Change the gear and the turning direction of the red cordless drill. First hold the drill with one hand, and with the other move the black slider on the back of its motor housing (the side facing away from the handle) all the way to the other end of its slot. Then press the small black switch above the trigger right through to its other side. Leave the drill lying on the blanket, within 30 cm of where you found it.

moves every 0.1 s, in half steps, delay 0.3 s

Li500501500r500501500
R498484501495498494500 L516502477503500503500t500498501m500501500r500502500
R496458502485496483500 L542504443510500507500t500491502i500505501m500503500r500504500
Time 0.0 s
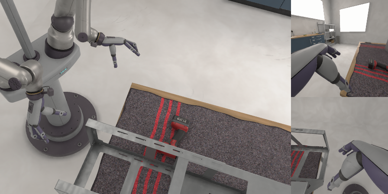C559 R424769373550587497447528420106t516488636i528615637m505616638r482616634 L492789477548576456415529457106t517512636i528385637m505384638r482384634

R496444502481494473500 L557508423515500509500t500498501i500503501m500501500
R496438502480494470500 L561508417516502510500t500491502i499508502m500504500r500504500
R497440503480494472500 L562506419514506511500t500501500i500502500
R497442508482492471500 L562506419511508510500t500496501i500503500m500502500r500504500
R498448510482488471500 L562508419510510508500t500487502i500507501m500504500
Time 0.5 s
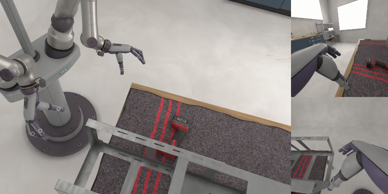C559 R424759372562578490453526416106t516488636i528615637m506616638r482616634 L501791464544582463413528459103t517507637i528389638m505386638r483388634

R500456513483486473500 L562508419510512507500t500500499i500501499m500504500
R503462521485484472500 L562508419509516505500t500502498i500501499m500505500r500503500
R502464523487484471500 L562508419509518505500t500505499i500497499m500501500r500504500
R502466528490482474500 L560508420508520503500t500488501i500507501m500505500
R504468529493478475500 L560510420507522501500t500499500i500503500m500503500
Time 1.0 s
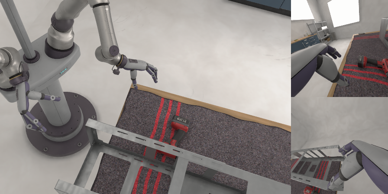C559 R424744375582556486469521407106t516488636i528615637m505616638r482616634 L518794442534589470408524470089t517499638i527396639m506392638r483392634

R504468529493476475500 L560512420508522498500t500500499i500504500m500505500r500503500
R505472531495476474500 L561516421507524497500t500503498m500503500r500503500
R506472532498474477500 L559518422506526495500i500502500m500504500r500504500
R508470536499472478500 L560524424507528492500t500498500i500499500m500501500r500503500
R507472534500472480500 L553528429510530489500t500488501i500507500m500505500r500504500
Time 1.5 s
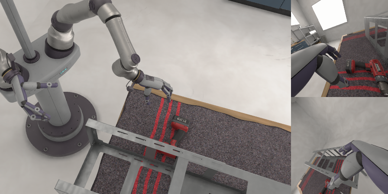C559 R426734384595533499493518402106t516488636i528615637m506616638r482616634 L534797420526593472403524490085t517500637i527399638m505397638r484397634

R510474535501470484500 L549536440509530487500t500496500i500501500m500503500
R509474533502470486500 L539540451510528489500t500496500i500503500m500505500r500504500
R508476532502472490500 L528546470512524492500t500498500i500501500m500502500
R509476529501474493500 L519548480512522492500t500489500i500507500m500504500r500504500
R511476533503470497500 L519556485514522492500t500498500i500502500
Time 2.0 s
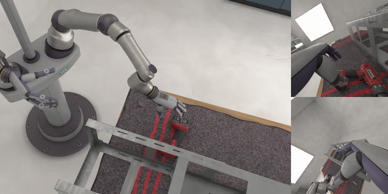C559 R428726395596515525523517404106t516488636i528615637m505616638r482616634 L548805401525593474407531519073t517492637i527403638m505402638r484402634

R510476535504468498500 L517560485514524492500t500501500i500499500m500501500
R510474537504466500500 L512544492508516494500i500500499m500501500
R513472538503466501500 L505514497503506497500i500502500
R513472538503466505500 L501500497
R513472538502466508500 Li500501500
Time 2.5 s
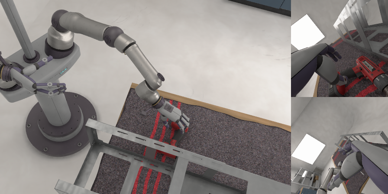C559 R431719405585510552550517415106t516488636i528615637m505616638r482616634 L554819397527594481416533542067t517489637i527405638m505406638r484406634

R513472538498466510500
R513472538497468512500
R513470538496468515500
R514470540494470516500
R515470542491472519500
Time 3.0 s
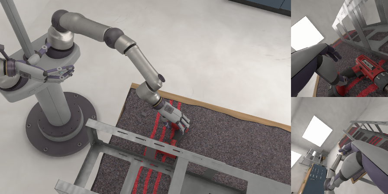C559 R433712416563515576573523435106t516488636i528615637m506616638r482616634 L554820396528594481416534543067t517490637i526407638m506406638r484406634

R513470542489474520500
R513468542488476521500
R514466544487480524500
R515468546483486525500
R514468549482488524500
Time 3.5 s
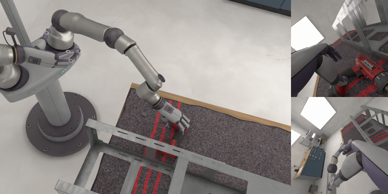C559 R436704428537530588582533454106t516488636i528615637m506616638r482616634 L554820396528594481416534543067t517490637i526407638m506406638r484406634

R508478532489492514500
R503494512495498504500
hold
R500500500
hold
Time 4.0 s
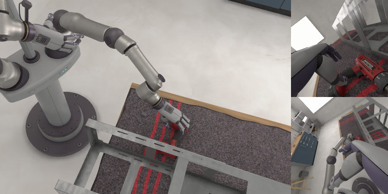C559 R438698438520547586580543458106t516488636i528615637m506616638r482616634 L554820396528594481416533543067t517490637i526407638m505406638r484406634

Rt516509503i501507497m500503500
Rt550539497i502520490m500517497r499508498
Rt565572479i504535478m500533490r498519493
Rt546595457i504533476m500539484r497534482
Rt503591448i503524478m500536477r497531480
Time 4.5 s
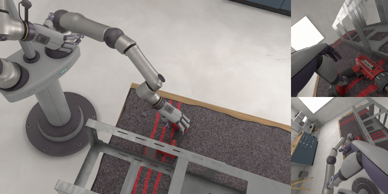C559 R438698438520547586580543457106t525492637i529618636m506617638r482616634 L554820396528594481416533543067t517490637i526407638m505406638r484406634

Rt480559465i502513486m500521484r498520485
Rt480526485m500511489
Rt490506499i500499501m500497503r500501499
Rt493494509i499491510m500458526r502478516
Rt487486516i497474523m500394518r508422522
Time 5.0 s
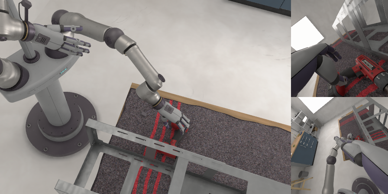C559 R438698438520547586580543457038t571608585i533658606m506666615r478654613 L554820396528594481416533543067t517490637i526407638m505406638r484406634

Rt478480517i497470523m500375477r510383487
Rt475482511i498478515m500406451r508398455
Rt483490504i499488507r504445447
Rt493495501i499495503r501483466
Rt499497500m500497489
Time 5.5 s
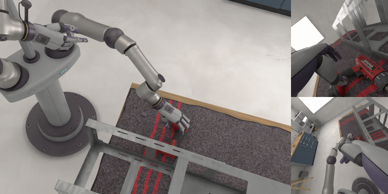C559 R438698438520547586580543458000t549595602i530632629m506550623r488557626 L554820396528594481416533543067t517490637i526407638m506406638r484406634

Rt500497502m500498491r500498493 L500502500t500499500i500501500m500501500r500501500
Rt499498500i500501499 L507520497t500498500i500502500
Rt500499500m500499497 L514542492t500500499m500502500r500502500
Rt499500499i500500499 L516552491t500498500i500502500
Ri500499500 L514548492500502500500t500490499i500506499m500504499r500502500
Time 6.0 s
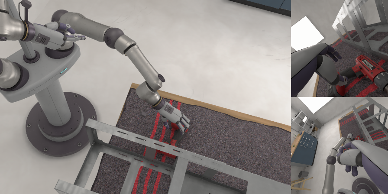C559 R438698438520547586580543457000t537586604i529625633m505528585r489524578 L554820396528594481416534543066t517490637i526407638m506407638r484406634

L514542492t500498500i500501500m500501500
L512536492t500493500i500504500m500503500r500502500
L510530493t500503500i500499500m500500501
L508528494t500502500m500501500r500502500
L508528494i500499500
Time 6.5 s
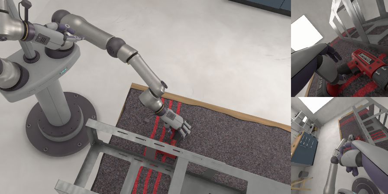C559 R438698438520547586580543457000t536586604i529625632m506528583r489524577 L558833394527594481417533544057t517484637i526412638m506410638r485409634

L508528494
L505518497
hold
hold
Lt500495500i500505500m500505500r500505500
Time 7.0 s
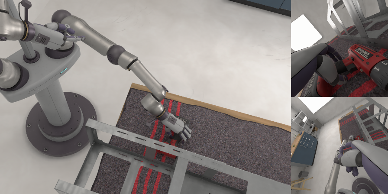C559 R438698438520547586580543457000t536586604i529624632m505528583r489524577 L560840392527594481417533544059t516487637i526412638m506411638r485411634

hold
Lt500495500i500505500m500505500r500505500
Lt500495500i500504500m500505500r500505500
Li500504500m500505500r500505500
Lt500495500i500504500m500505500r500505500
Lt500499500i500504500m500505500r500500499
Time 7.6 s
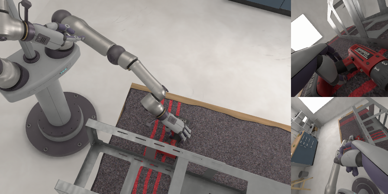C559 R438698438520547586580543457000t536586604i529624632m506528583r489524577 L560840392527594481416533544053t516485637i525417638m506416638r485416634

Li500504500m500505500r500499500
Lt500499500i500504500m500499500
Lt500499500i500504500m500499500
Li500504500
Lt500490499i500503499m500504499r500501500
Lt501476496i499511497m500509497r500503499
Lt503462491i499519494m500513496r500506499
Lt503464489i498521493m500513496r500506499
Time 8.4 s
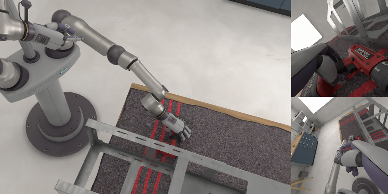C559 R438698438520547586580543457000t536586604i529624632m506528583r489524577 L560840392527594481416533544047t516486637i525424638m505421638r485417634

Lt504466489i498522493m500515496
Li498523493r500505499
L500500500t504466487m500515495r500505499
Li498523492
hold
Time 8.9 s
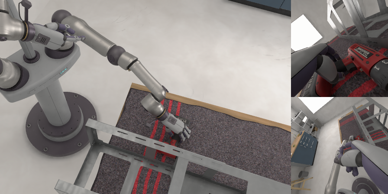C559 R438698438520547586580543457000t536586604i529624632m505528583r489524577 L560841392527594481417533545030t516473636i524427637m505425638r486420633

hold
L500472504
L502444508500498500500
L504422509
L502414510500498500500
L501416513500498500500t505464487m500511496r500503500
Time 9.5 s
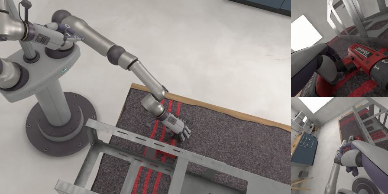C559 R438698438520547586580543457000t536586604i529624632m505528583r489524577 L560840393527594481417533545030t517474636i524428638m505426638r486421633

L501420513
L498416519498500501500
L493402528496500500500t508466487i498526491m500508498r500503500
L488398536491500500500
L484402542490502502500
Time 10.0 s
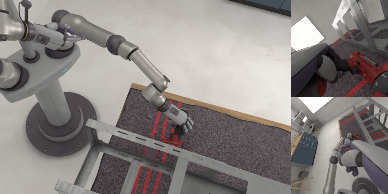C559 R438698438520547586580543458000t536586604i529624632m506528583r489524577 L561821396529594482417534543021t514469635i524430637m505434636r486427633

L481406546488502503500i498526490m500506498r500502500
L480408549487502501500
L478408552486504502500
L475410556484504503500t509465486r500502500
L474412554483502501500
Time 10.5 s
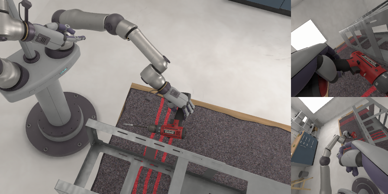C559 R438698438520547586580543458000t536586604i529624632m505528583r489524577 L559797405530592474418539542020t514469635i524430638m505436636r486430633

L471414553480502500500
L470416555478502501500
L469418558476504500500
L464422556472506502500t511465486m500504498r500501500
L462428557470506503500
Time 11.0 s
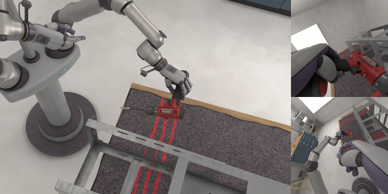C559 R438698438520547586580543458000t536586604i529624632m505528583r489524577 L553773418531586460420547538020t514469635i524431638m506436636r487432633

L461434555468508502500
L460442551467510504500
L462452546468512506500
L462458542468514508500
L465464538469516510500t512465486i498526489m500504499
